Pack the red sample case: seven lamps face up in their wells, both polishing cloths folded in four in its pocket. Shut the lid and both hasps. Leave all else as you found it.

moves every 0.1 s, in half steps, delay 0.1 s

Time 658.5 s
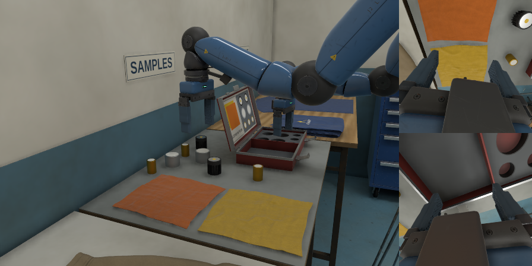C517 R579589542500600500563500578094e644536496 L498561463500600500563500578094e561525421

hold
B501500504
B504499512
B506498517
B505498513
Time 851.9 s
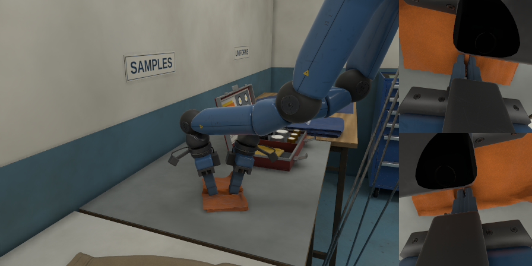C517 R523615470476597499497500600003e613537484 L508615469524597501504500400008e554535421

hold
L502508499
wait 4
R501506502
hold
R501508502 L503510498
hold
L500508497
hold
hold
R503506500 L503510498
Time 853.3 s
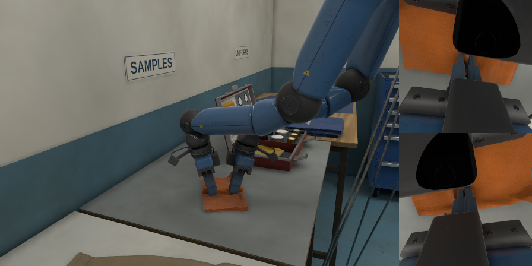C517 R523615470475597499497500600003e613537484 L508615469524597501504500400008e554535421

hold
R501508502 L502508499
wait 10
R501506502
R503502500 L502506499
R503498500 L500500497
R501490502 L500492497
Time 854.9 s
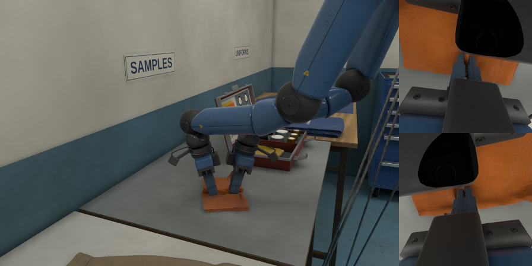C517 R523615470476597499497500600003e614537484 L508615469524597501504500400008e554535421

R501482502 L502484499
R502478499500502500500 L500478500500502500500
R502476499 L500476500
R502476499 L500476500
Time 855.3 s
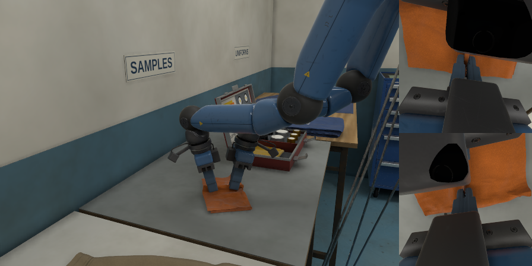C517 R523610470476597499497500600003e615537484 L508610469524597500503500400008e555536421

R503476500 L500476500
R500478500 L498480501
R500482500 L498482501
R500488500 L499488498
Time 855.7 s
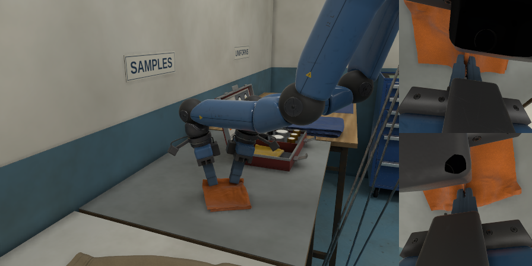C517 R523605470476597499497500600003e616538484 L508606469524597500503500400008e555536420

R502492499 L499492498
hold
hold
hold
R501490502 L500488500
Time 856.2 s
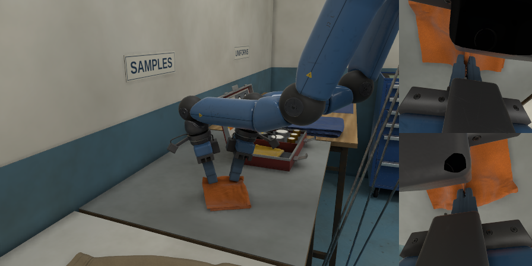C517 R523604470476597499497500600003e616538484 L508605469525597500503500400008e555536420

R501476502 L501476502
R504460502499498498500 L501460502500498500500
R505448504 L504446502500496500500
R507440507500494500500 L506438505500494500500
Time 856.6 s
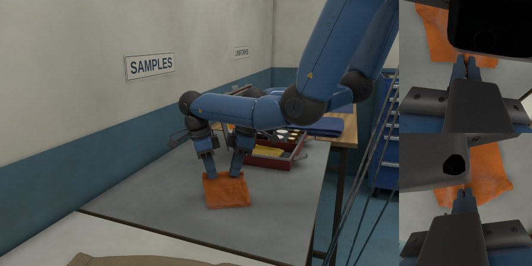C517 R524598470476597499496500600003e617538484 L508598469525597501504500400008e556537419

R513438511502490499500 L510436507500492500500
R519444523502486499500 L518440514502484499500
R524452534503480500500 L523450523503478500500
R526462540504476499500 L527460527504476502500
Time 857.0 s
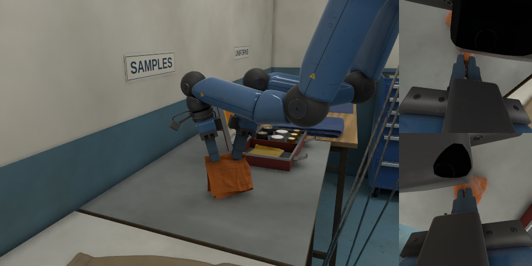C517 R527585474476597497487499599003e620539486 L511585472524597504513501401008e558537419

R527470542504474499500 L530468528504474502500
R527476542506474501500 L529474531504474499500
R529482544506474501500 L529480531504474499500
R527486545506474501500 L530484532504474502500
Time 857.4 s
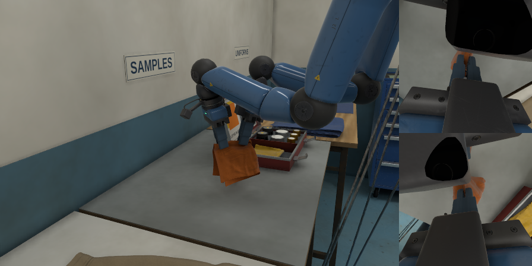C517 R533578483476597496468496595003e625540488 L518578478522597511531504405008e562538418

R528490546506476501500 L532488534504474502500
R528490549504476502500 L533490536504474502500
R528492549504474502500 L533490536505474504500
R529494551506474501500 L534492537505474504500
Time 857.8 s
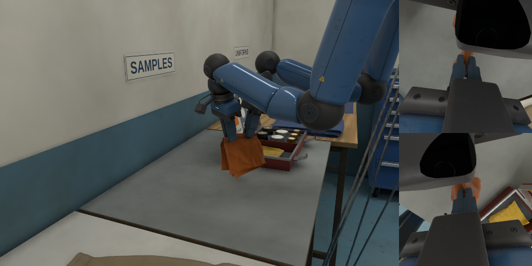C517 R539576494475597494451493587003e630541490 L525576486518597518549507413008e566539417

R529494551506476501500 L535494539504472502500
R528494554505476504500 L535494542504472502500
R528496556505474504500 L534494544505474504500
R526498560504474502500 L534498547503476505500
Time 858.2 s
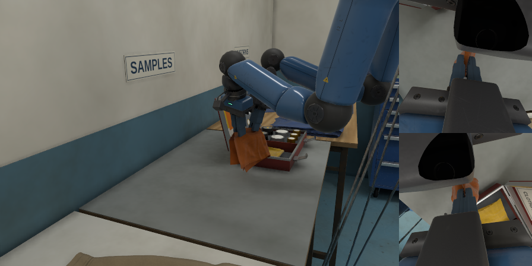C517 R545575505474596492435488575003e635541491 L533574495511596524565512425008e570540417

R525500563504476502500 L533500553502476503500
R524500564504478502500 L529500555502476503500
R520500567504480502500 L528500556502476503500
R518500566504480502500 L525500556502478503500
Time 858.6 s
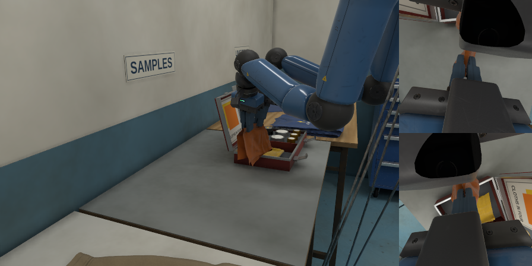C517 R550574518473596489423485562003e635541492 L540574506504596528577515438008e571539421

R518500566504482502500 L523498557502480503500
R514498568503484500500 L522500558501484502500
R511500568503486500500 L518500560500486500500
R507502569502488499500 L512502562500486500500
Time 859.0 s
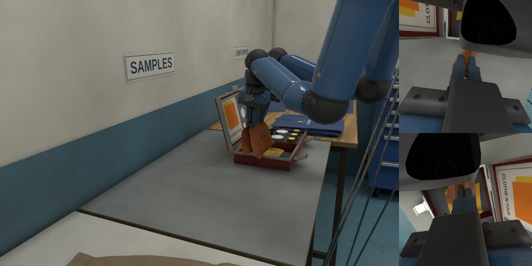C517 R554574533473595487416483551003e631541496 L546574519499596529584517449008e571536430

R500504569500490497500 L502504562499488498500
R491506567499492496500 L495508562498492497500
R486512564499494496500 L488512560498494497500
R484518553501496494500 L486518549498496497500
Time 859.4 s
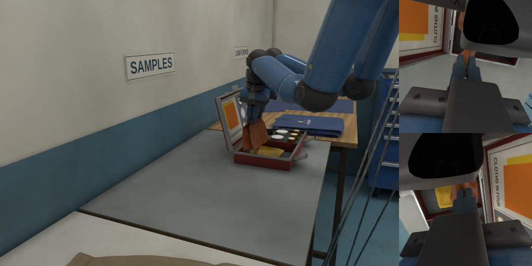C517 R554576547476596484412485545003e624538505 L546576533498596528588515455008e568531442

R486524539501500494500 L486524535499498496500
R490522524 L489522520
R494514512 L491516509499500498500
R496506505502500499500 L494508502
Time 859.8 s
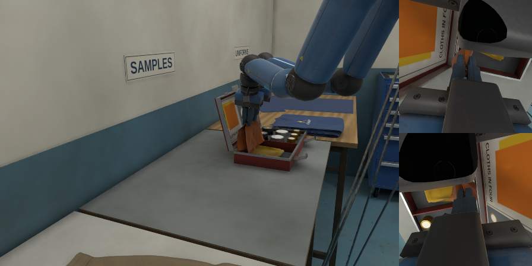C517 R551581554479596483411488544003e620537509 L544580541500596527589512456008e566527448

hold
R498500501500500500500
hold
hold
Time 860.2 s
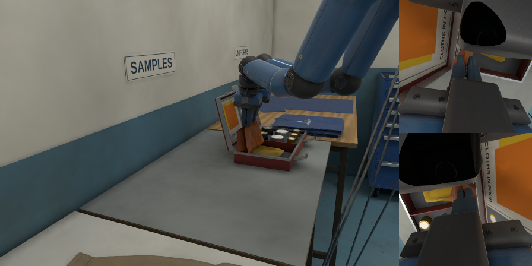C517 R551581555479596483411488544003e620536510 L544581541501596527589512456008e566527448

hold
hold
hold
hold
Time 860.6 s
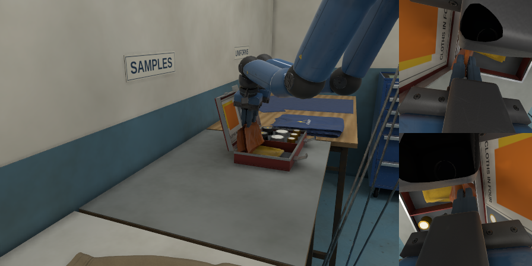C517 R551581555479596483411488544003e620536510 L544581541501596527589512456008e566527448

hold
R502504499 L501506494
R504510499 L503512493
R508516497 L507520493
R511520495 L510524490
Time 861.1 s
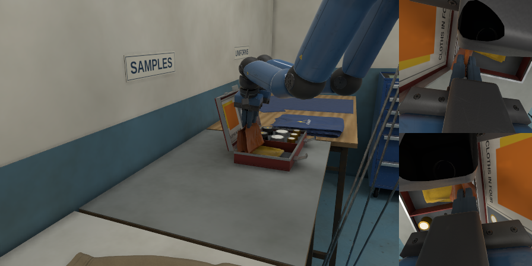C517 R551583555479596483411488544003e621537509 L544582541501596527589512456008e566527448

R514524492503500500500 L514526488500498503500
R516524491502500503500 L515526487
R519522492503500505500 L517526486501500504500
R519520492505502507500 L518526484502500506500
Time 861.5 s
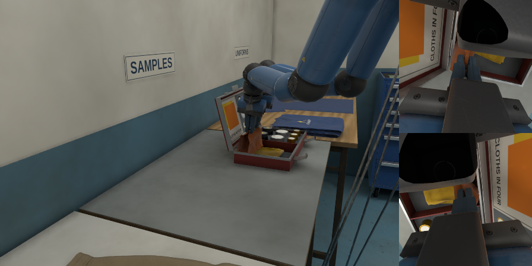C517 R554588553477596484411486543003e625538506 L547588539499596528589513457008e569529445

R519520492505502507500 L520524486501500509500
R520520491505500507500 L520524486501500509500
R521522492505500507500 L518524484503500508500
R521522492505500507500 L518524484503500508500
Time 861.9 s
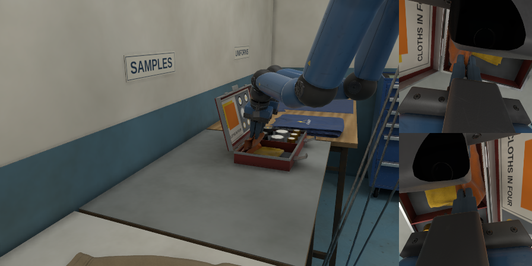C517 R559593551473595486412481543003e631540500 L552593537494595530588520457008e572532440

R521520492506500508500 L518524484503498508500
R521520492506502508500 L520524483503498508500
R521520492506502508500 L520522483501500509500
R521518492506500508500 L520522483501500509500
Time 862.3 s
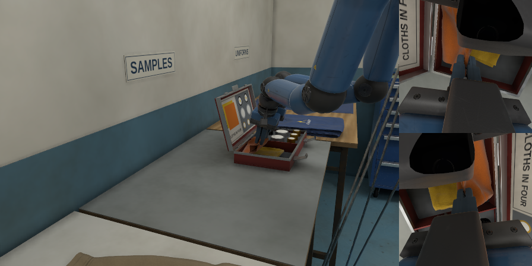C517 R563598548467594489413475543003e637541495 L556597534488594533587526458008e575534436

R523520494506500508500 L518524484501500509500
R523520494505500507500 L520524483501500509500
R521518492505502507500 L520524483503500508500
R521518492506502508500 L520522483503500508500
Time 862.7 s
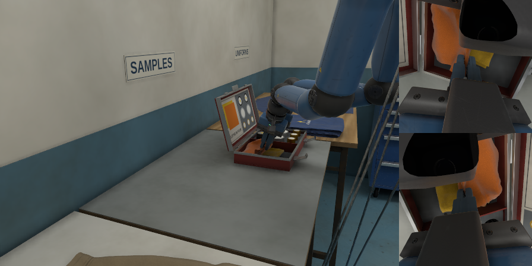C517 R568602546462592491415469542003e642542489 L561602532483592536585532458008e578536432

R523518494506500508500 L522522482501498509500
R523518494506500508500 L520522483501498509500
R520516493505502507500 L517520483500500507500
R517512496503502505500 L514518485502500506500
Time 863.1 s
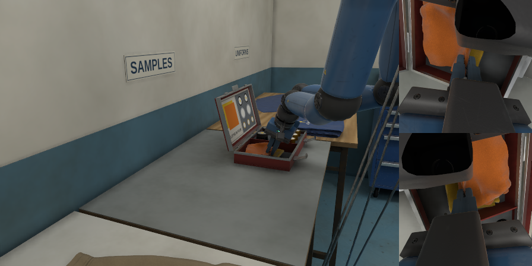C517 R573606544456590494417462541003e646542483 L566606530477590538583538460008e580537429

R513508498505500504500 L511514487501500504500
R507506500 L506510491
R504502502 L501506492
hold
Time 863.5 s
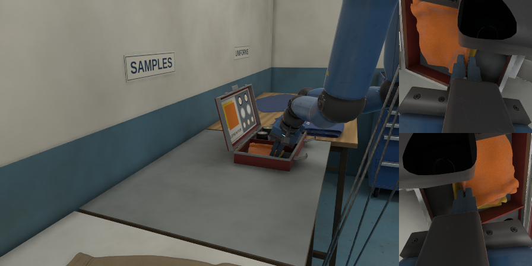C517 R575608543454589495418460540003e647541481 L568608529476589539582540460008e581538428

hold
hold
R493492505500502500500 L492498496
R489486508500502497500 L488492496496498498500
R484480512498502494500 L481484501494498495500
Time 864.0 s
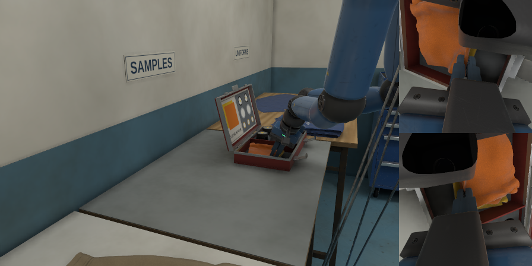C517 R575608543454589495418460541003e647541482 L568607529476589539582540460008e580537428

R478474513497502492500 L475478506494500492500
R472468515497500490500 L470474506494500492500
R470466516497500490500 L470474506491500491500
R471466518497502490500 L469470508493500490500
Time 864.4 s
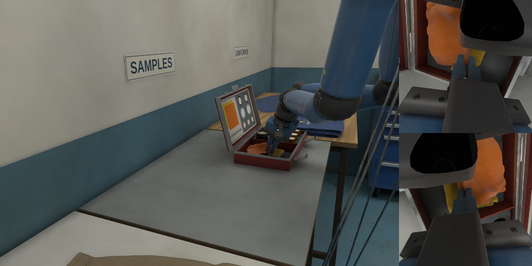C517 R570602545460591492415467542003e642542489 L563602531481591536585534459008e578536432

R471466518496502491500 L469470508494500492500
R472466515497500492500 L470470506494500492500
R472464515499500491500 L470470506494498492500
R473464517497502490500 L470470506493498493500
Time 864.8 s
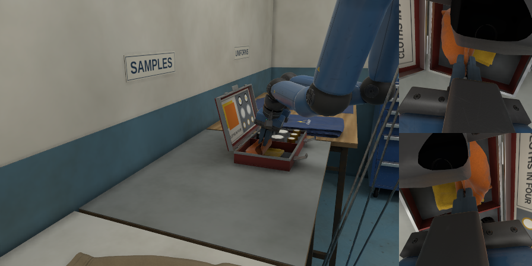C517 R564595548466593489414474543003e636541496 L557595534488594533587526457008e575534436

R471466518496502491500 L469468508493500493500
R470466516498500494500 L469470508494500492500
R470464516500500493500 L469470508495500493500
R472464515 L469468508495500496500
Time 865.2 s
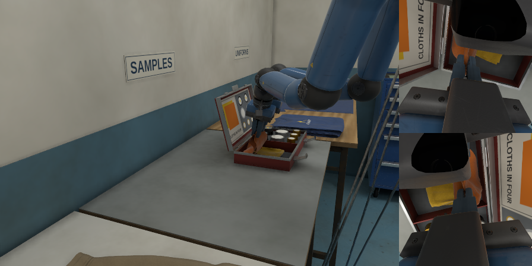C517 R557588552472595487412480543003e628540503 L550588537493595530588520457008e571531442

R473464517499500496500 L470468506495498496500
R476468515499502496500 L472472505
R479472512 L476476505496500498500
R485480510500500497500 L482482503
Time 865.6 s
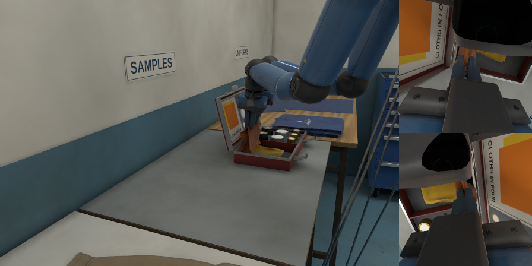C517 R552581554475596485412483544003e623538508 L545581540496596529589517457008e568528446

R489486508 L487490499
L492496496
R500496503
hold
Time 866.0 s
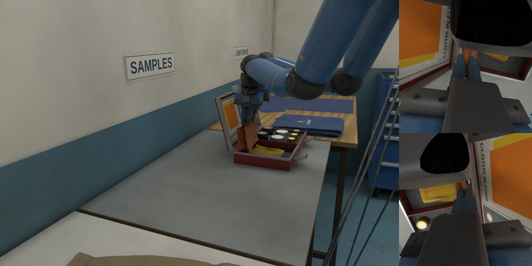C517 R550579555475596485411484544003e621537509 L543579541497596528589516456008e567528447

hold
hold
hold
hold
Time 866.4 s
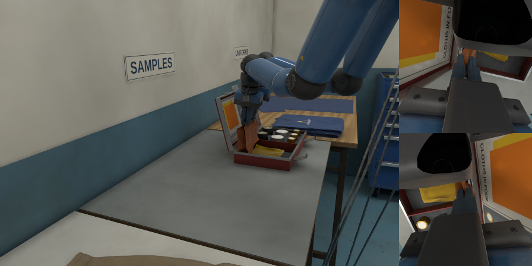C517 R550579555475596485411484544003e621537509 L543579541496596528589516456008e567528447

hold
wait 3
R500502503 L498508494
R501508502502502499500 L499514496497500500500
R502518499500502497500 L501522494498500497500
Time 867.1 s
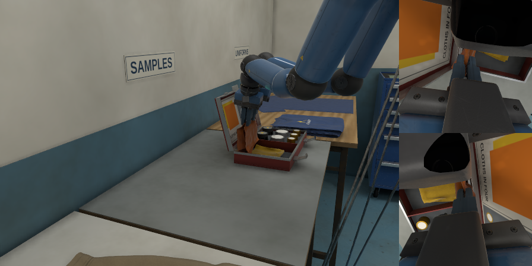C517 R550580555475596485412484544003e621537509 L543580541497596528589516456008e567527448

R505524497 L505526494498498497500
R509524496500500497500 L510528490
R514524492 L515526490
R522520489 L520522486
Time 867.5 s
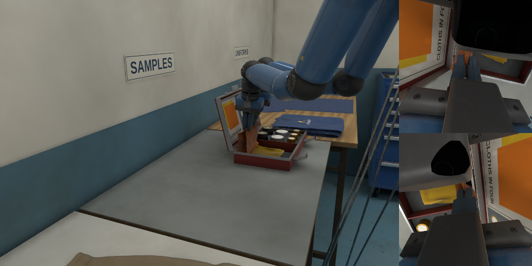C517 R552585554477596484411486544003e622537508 L545586540498596528589514457008e567528447

R525516487 L526518484
R525510487502500503500 L527514483500500503500
R527508486 L526512484501500504500
R527510486502502503500 L526512484501500504500
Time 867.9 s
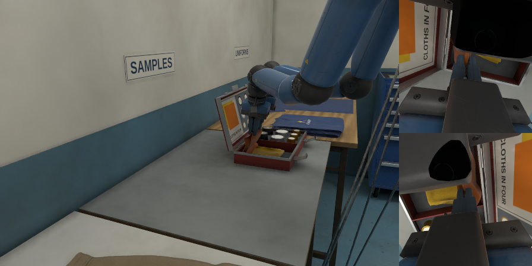C517 R558588551476596485411484544003e628539503 L551589537497596528589516457008e571531443

R525510487503502505500 L526512484502500503500
R525510487503500505500 L526514484502500503500
R525514487502500503500 L526516484501500504500
R525516490502500503500 L526518484501500504500
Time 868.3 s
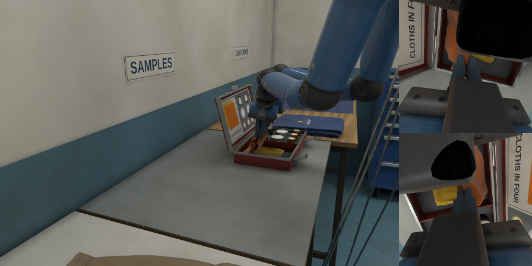C517 R563591548472595487412480544003e634541498 L556592534494595530588519457008e574533438

R525516490502500503500 L524518488501500504500
R525516490502500503500 L522518487501500504500
R524518488502500503500 L524520485501500504500
R522520489502500503500 L522520487501500504500
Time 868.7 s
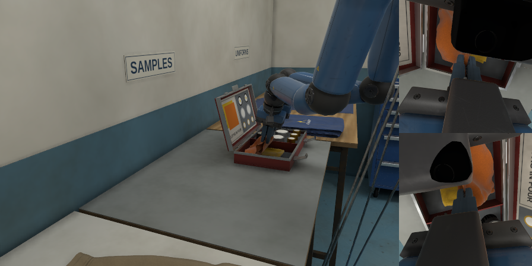C517 R568595546470595488413477543003e639542492 L562595532491595531588522457008e576535434

R520520491502500503500 L522522487502500503500
R520520491502500503500 L521522488502500503500
R520520491502500503500 L519522489501500504500
R520522491503500505500 L519524489501500504500
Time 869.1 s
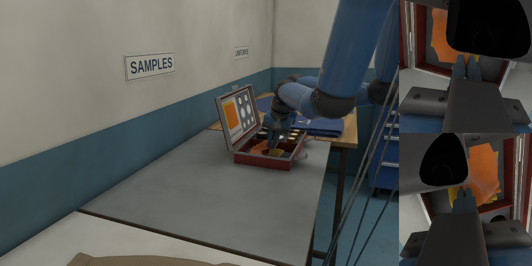C517 R573600543467594490413475543003e643542488 L566600529488594532587526457008e578536431

R520522493503500505500 L519524489501500504500
R519524492503500505500 L517524490503500505500
R517524493503500505500 L515526490503500505500
R515522494503500505500 L515524490501500504500
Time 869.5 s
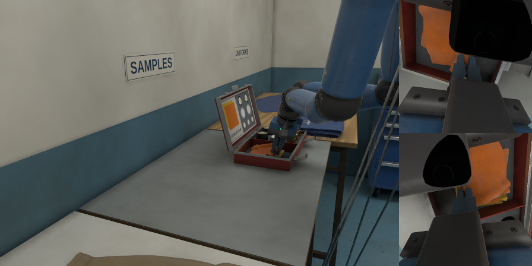C517 R577605542464593492415470543003e646542483 L570606527485593534586529458008e580537429

R512518496502500503500 L511520492501500504500
R508514497501500502500 L505514494501500504500
R504508499501500502500 L504510495
R503504500
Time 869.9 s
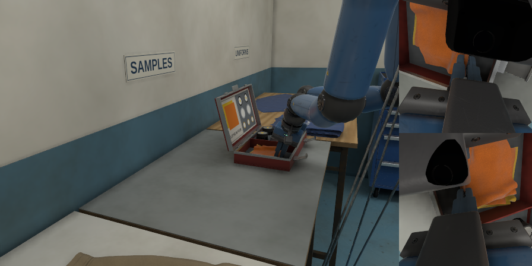C517 R579608541461592493415468542003e648541481 L572609526482592535585532458008e581538428

hold
L499500498
hold
R500498503500500500514 L499500498500500500509
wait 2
